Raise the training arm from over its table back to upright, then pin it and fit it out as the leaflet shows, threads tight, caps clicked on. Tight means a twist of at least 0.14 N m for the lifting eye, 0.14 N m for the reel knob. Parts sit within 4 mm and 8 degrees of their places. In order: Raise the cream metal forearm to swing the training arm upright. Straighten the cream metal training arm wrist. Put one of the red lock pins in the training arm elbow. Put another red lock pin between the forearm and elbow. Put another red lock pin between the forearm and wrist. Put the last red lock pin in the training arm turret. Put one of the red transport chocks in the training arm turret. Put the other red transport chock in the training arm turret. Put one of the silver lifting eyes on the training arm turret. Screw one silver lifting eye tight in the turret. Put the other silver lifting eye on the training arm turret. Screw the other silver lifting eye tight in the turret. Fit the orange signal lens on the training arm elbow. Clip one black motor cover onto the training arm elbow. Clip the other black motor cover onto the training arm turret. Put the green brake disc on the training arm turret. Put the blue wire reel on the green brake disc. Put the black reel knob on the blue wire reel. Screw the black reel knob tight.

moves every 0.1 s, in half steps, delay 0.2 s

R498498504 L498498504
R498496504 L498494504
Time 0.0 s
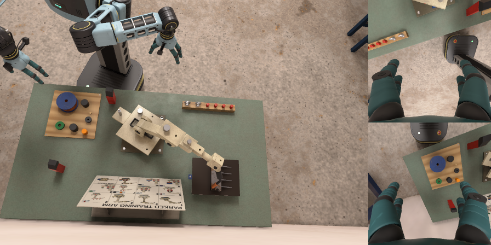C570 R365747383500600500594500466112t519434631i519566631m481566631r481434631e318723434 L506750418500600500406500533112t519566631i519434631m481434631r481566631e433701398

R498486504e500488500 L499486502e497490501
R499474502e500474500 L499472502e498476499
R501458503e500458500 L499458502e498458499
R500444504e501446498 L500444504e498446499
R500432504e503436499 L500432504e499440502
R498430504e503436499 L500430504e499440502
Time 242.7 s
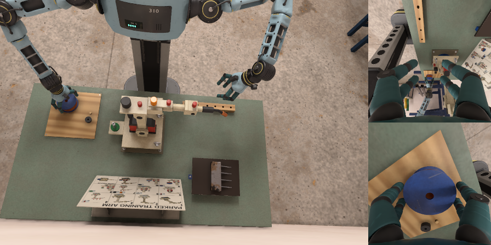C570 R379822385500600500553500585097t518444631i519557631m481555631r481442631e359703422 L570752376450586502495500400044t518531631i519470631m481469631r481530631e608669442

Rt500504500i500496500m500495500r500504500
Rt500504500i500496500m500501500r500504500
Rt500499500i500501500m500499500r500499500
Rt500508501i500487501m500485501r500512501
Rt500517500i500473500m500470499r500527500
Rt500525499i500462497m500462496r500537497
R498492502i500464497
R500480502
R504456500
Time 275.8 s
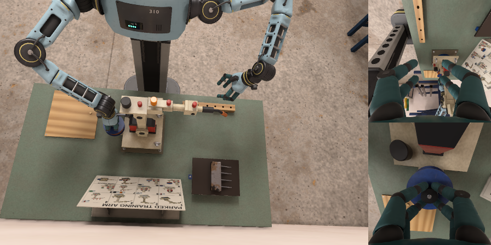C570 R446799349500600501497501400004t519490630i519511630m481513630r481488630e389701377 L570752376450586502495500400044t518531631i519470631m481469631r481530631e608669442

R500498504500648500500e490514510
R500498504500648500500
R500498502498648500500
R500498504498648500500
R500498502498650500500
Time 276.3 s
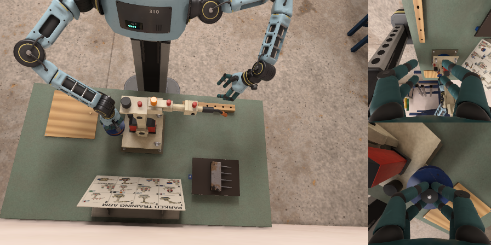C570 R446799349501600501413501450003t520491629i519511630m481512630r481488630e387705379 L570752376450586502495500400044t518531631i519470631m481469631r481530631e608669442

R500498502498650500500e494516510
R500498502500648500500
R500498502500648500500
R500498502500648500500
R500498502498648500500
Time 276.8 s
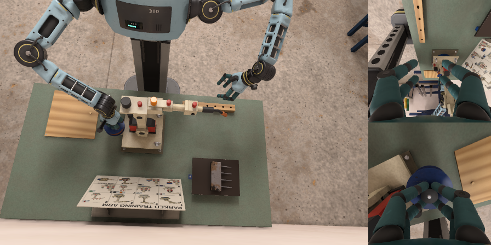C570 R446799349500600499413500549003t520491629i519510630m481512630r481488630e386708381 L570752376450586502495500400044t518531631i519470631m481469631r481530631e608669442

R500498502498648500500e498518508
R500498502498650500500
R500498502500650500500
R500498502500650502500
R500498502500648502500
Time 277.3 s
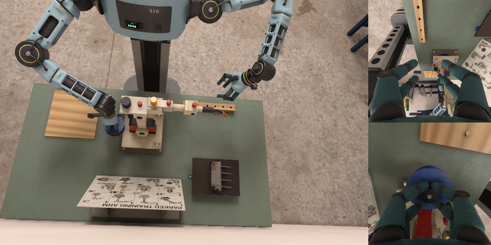C570 R446799349500600499497501600003t520491629i519510630m481512630r481488630e385712384 L570752376450586502495500400044t518531631i519470631m481469631r481530631e608669442

R500498502500648502500
R498498502500642500500e500518510
R498498502500604500500i500484491r500518491
R498498502500562500500
hold
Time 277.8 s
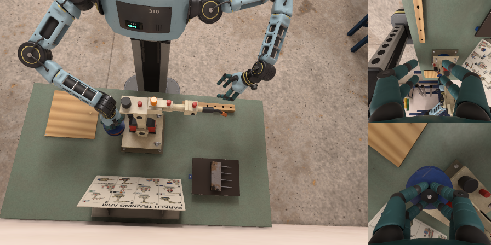C570 R446799349499600500583501556000t520490629i519507629m481511630r481492629e385717386 L570752376450586502495500400044t518531631i519470631m481469631r481530631e608669442

hold
hold
hold
Rt499509496i500489494m500483492r500512493
R498496500t499500500i500500499m500494498r500501499
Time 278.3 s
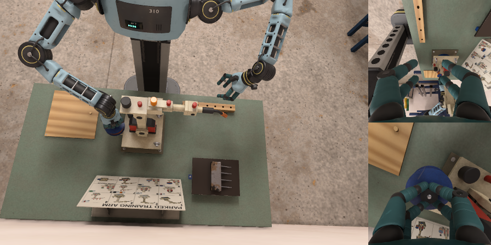C570 R446799349500600500591500541000t520491629i519505628m481511629r481494629e385717386 L570752376450586502495500400044t518531631i519470631m481469631r481530631e608669442

Rt499490502i500513502m500508501r500488502
R498494500t499487502i500518503m500512502r500483503
R502486500t499488502i500520503m500510501r500487501
R500474500i500518502m500508501r500489501
R496450502500504500500t500498500i500506501m500503500r500497500
R488424505498500498500t500495500i500505500m500505500r500496500
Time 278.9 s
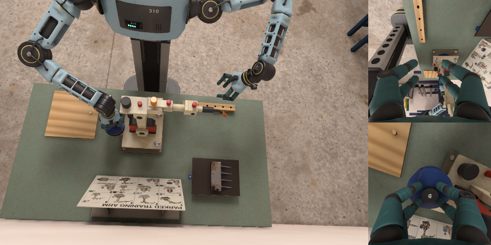C570 R446797349499600500594501533027t519478631i519521631m481522631r481477631e385717387 L570752376450586502495500400044t518531631i519470631m481469631r481530631e608669442

R474398507494496496500t500493500i500505500m500506500r500495500
R458380508492492494500i500504500
R434374511490488494500
R412378512490486492500
R393392515488486493500
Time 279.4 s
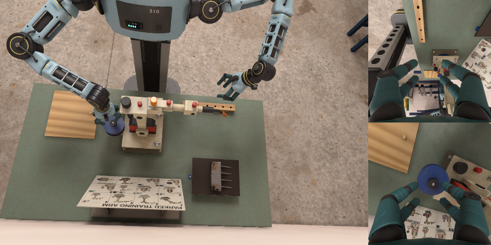C570 R442780349502600496594500535043t519471631i519530631m481529631r481471631e378711389 L570752376450586502495500400044t518531631i519470631m481469631r481530631e608669442

R381406516488486493500
R369420518488486493500
R359430519488486495500
R351438519488486495500
R349446519488486495500
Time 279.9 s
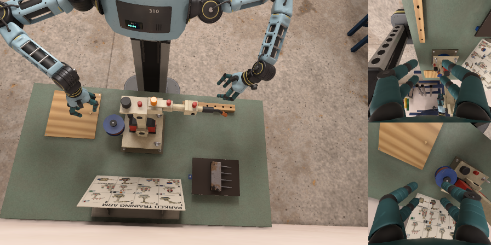C570 R420760352508599488590498543044t519470631i519530631m481530631r481470631e362698408 L570752376450586502495500400044t518531631i519470631m481469631r481530631e608669442

R359456519488486495500
R373466516488488497500
R402476513490492496500
R432484509494494498500
R462490506
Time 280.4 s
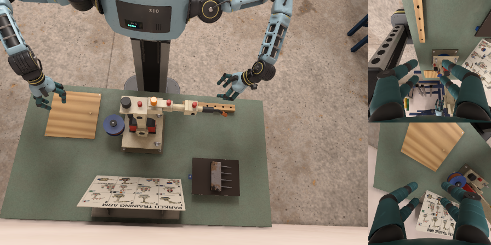C570 R392750355513597481586499552044t519470631i519530631m481530631r481470631e357688434 L570752376450586502495500400044t518531631i519470631m481469631r481530631e608669442

R482496503498498500500
R494498502
hold
hold
hold
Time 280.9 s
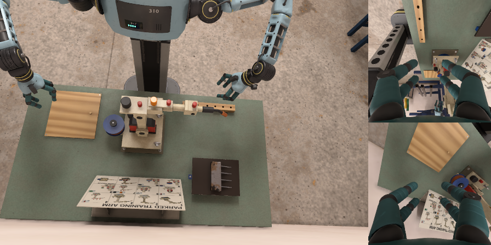C570 R386749355515597479585499553044t519470631i519530631m481530631r481470631e357686440 L570752376450586502495500400044t518531631i519470631m481469631r481530631e608669442

hold
R502500502
hold
hold
hold
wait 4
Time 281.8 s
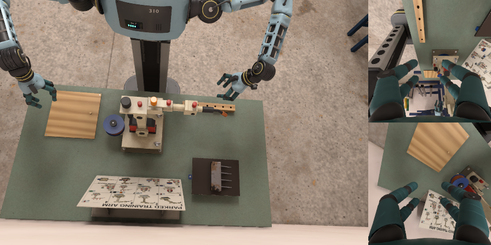C570 R386749355514597479585499553044t519470631i519530631m481530631r481470631e357686440 L570752376450586502495500400044t518531631i519470631m481469631r481530631e608669442

hold
hold
hold
hold
hold
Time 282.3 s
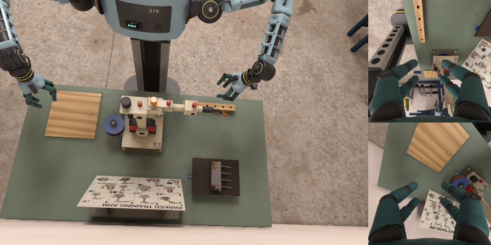C570 R386749355514597479585499553044t519470631i519530631m481530631r481470631e357686440 L570752376450586502495500400044t518531631i519470631m481469631r481530631e608669442

done
